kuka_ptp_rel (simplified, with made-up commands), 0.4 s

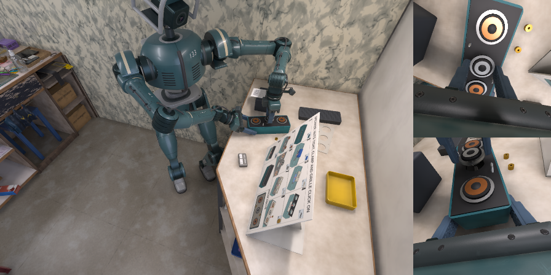R joints 80 -11 -121 96 -2 -42 -79, 330 267 17, 36 81 -46, 91 -41 0, 80. L joints 59 77 -61 122 83 -92 -71, 360 335 77, 0 0 -100, 91 -41 0, 43. Torso joints 341. Base. Camera 987 -227 830, -63 23 -74, 40 91 -6

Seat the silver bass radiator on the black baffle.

R: GRIP(69.9)
L: PTP_REL {A1 -0.65, A2 -0.06, A3 -0.41, A4 -0.12, A5 -0.69, A6 0.81, A7 -0.03}
L: GRIP(39.2)
